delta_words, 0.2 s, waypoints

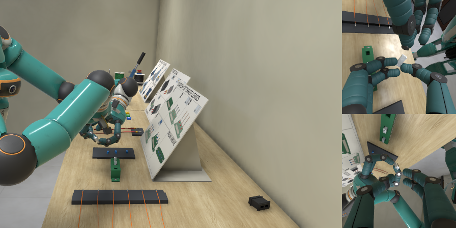R -210 293 989, -20 70 69, -78 31 -54, 16, tips 0 -17 146, 12 16 147, -12 16 146. L -203 344 1023, -29 68 -67, -95 -30 10, 2, tips 0 11 130, 12 -11 131, -12 -5 129. Base. Camera 435, 2 22 98, 100 -9 0

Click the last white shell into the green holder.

R right 1 down 3 away 2 ccw 1 tipleft 1 open 1t500501500i500500500m500500500 L right 0 tipaway 0 close 2t500497499i500505498m500500500 B500500500
